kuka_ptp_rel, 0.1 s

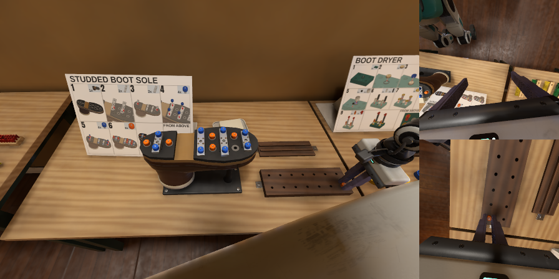R joints 92 110 -121 113 -103 63 -67, 230 -526 758, 0 0 -100, 96 -28 0, 13. L joints -10 119 25 109 122 -93 28, 365 381 1088, 0 0 -100, 0 100 0, 128. Torso joints 343. Base. Head -18 52. Camera 142 -23 1305, 59 -19 -79, -31 -95 0

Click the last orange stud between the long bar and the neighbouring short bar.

R: PTP_REL {A1 -0.09, A2 1.10, A3 3.15, A4 1.65, A5 0.90, A6 3.05, A7 0.01}
R: GRIP(0.4)
